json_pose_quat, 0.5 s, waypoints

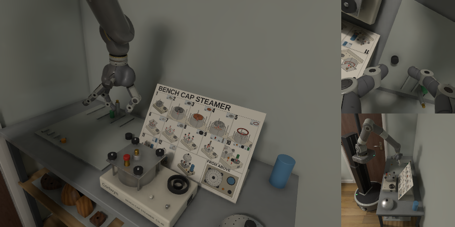R 529 177 994, 3 11 -99, -73 69 5, 36, tips 0 -31 176, 30 123 159, 0 28 178, -30 124 157. Base. Camera 282 -511 1342, 51 73 -45, 84 -54 7
{"arm": {"position": [0.529, 0.177, 0.994], "rotation": [0.038, -0.393, 0.918, 0.044], "gripper": 0.036, "thumb": [0.000, -0.031, 0.176], "index": [0.030, 0.123, 0.159], "middle": [0.000, 0.028, 0.178], "ring": [-0.030, 0.124, 0.157]}, "base": [0.000, 0.000, 0.000]}

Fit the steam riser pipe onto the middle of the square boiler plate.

{"arm": {"position": [0.587, 0.371, 0.969], "rotation": [0.008, -0.264, 0.964, 0.030], "thumb": [0.000, -0.031, 0.175], "index": [0.030, 0.125, 0.156], "middle": [0.000, 0.029, 0.178]}, "base": [0.000, 0.000, 0.001]}
